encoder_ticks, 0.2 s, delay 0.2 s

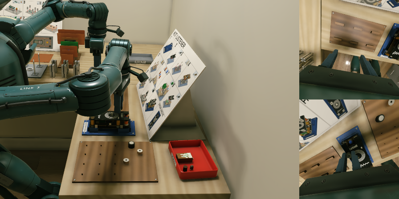R joints 95 0 -89 81 -85 92 -83, 427 81 65, 0 0 -100, -28 -96 0, 15. L joints 118 70 -100 124 107 -99 54, 347 285 131, 0 0 -100, -2 -100 0, 68. Torso joints 284. Base. Camera 409 -849 584, 12 88 -46, 99 -9 7
3134,2052,1034,2967,1085,3093,1105,15,3395,2847,912,3462,3271,925,2659,68,284,0,0,2048

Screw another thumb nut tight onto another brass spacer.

3159,2054,1010,2969,1115,3071,1742,10,3400,2845,916,3459,3277,919,2658,68,279,0,0,2048
